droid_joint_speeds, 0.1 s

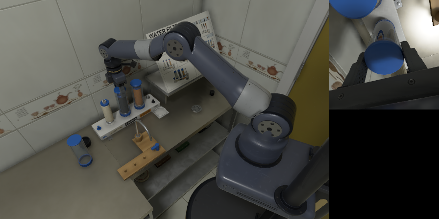R joints 3 66 37 0 76 -64, 704 -32 971, 1 -1 -100, -87 48 -1, 57. Torso joints 571. Base. Camera 141 544 1614, 35 -62 -71, -89 -46 -3

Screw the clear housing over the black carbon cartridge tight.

[-0.01, 0.03, -0.06, -0.02, 0.07, 2.07, 0.53, 0.000, 0.000, 0.000, 0.00]
